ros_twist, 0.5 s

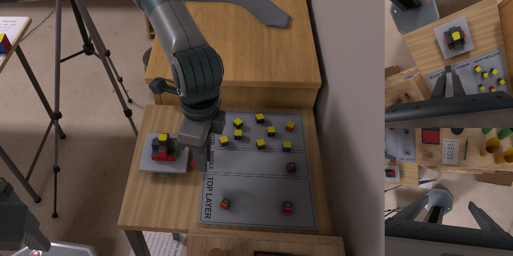R 422 -131 1196, 0 0 -100, 0 -100 0, 128. L 562 251 939, 1 0 -100, 14 99 0, 17. Base. Camera 648 -196 1603, -14 62 -77, 98 17 -5

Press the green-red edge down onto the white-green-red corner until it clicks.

right_twist: {linear: {x: 0.000, y: 0.001, z: 0.000}, angular: {x: 0.00, y: 0.00, z: 0.00}}
right_gripper: {position: 0.128}
left_twist: {linear: {x: -0.061, y: 0.033, z: -0.002}, angular: {x: 0.00, y: 0.00, z: 0.24}}
left_gripper: {position: 0.009}
cmd_vel: {linear: {x: 0.000, y: 0.000}, angular: {z: 0.000}}
